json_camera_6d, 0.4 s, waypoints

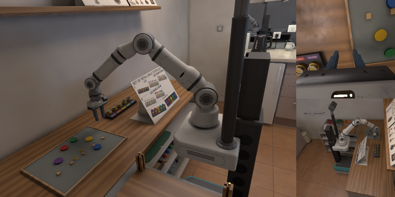R -293 114 1136, 8 91 41, -57 38 -73, 39. Base. Camera 625, -8 -91 -40
{"arm": {"position": [-0.293, 0.114, 1.136], "rotation": [0.819, 0.171, -0.548, -0.568, 0.377, -0.732], "gripper": 0.039}, "base": [0.000, 0.000, 0.000]}

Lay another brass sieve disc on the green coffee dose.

{"arm": {"position": [-0.341, 0.184, 0.991], "rotation": [0.819, 0.169, -0.548, -0.568, 0.374, -0.734], "gripper": 0.039}, "base": [0.000, 0.000, 0.000]}
